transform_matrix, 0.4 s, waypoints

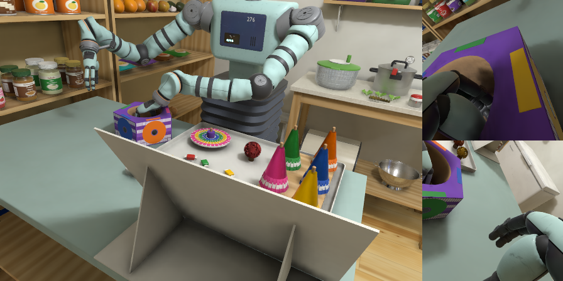R 487 -383 155, -1 0 -100, 79 62 -1, 66, tips 13 0 105, 18 78 106, 3 78 106. L 433 -194 27, -13 -16 -98, -77 64 0, 16, tips 13 -22 105, 18 -50 106, 3 -52 105. Base. Camera 1159 483 470, -78 -43 -45, -50 86 6
right matrix: -0.618 0.786 -0.008 0.487 0.786 0.618 -0.004 -0.383 0.002 -0.009 -1.000 0.155; gripper: 0.066; thumb: 0.013 0.000 0.105; index: 0.018 0.078 0.106; middle: 0.003 0.078 0.106
left matrix: -0.628 -0.767 -0.129 0.433 -0.751 0.641 -0.159 -0.194 0.205 -0.003 -0.979 0.027; gripper: 0.016; thumb: 0.013 -0.022 0.105; index: 0.018 -0.050 0.106; middle: 0.003 -0.052 0.105
base: 0.000 0.000 0.000

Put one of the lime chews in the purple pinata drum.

left matrix: -0.629 -0.768 -0.125 0.435 -0.754 0.641 -0.145 -0.191 0.192 0.003 -0.981 0.040; gripper: 0.017; thumb: 0.013 -0.020 0.105; index: 0.018 -0.050 0.105
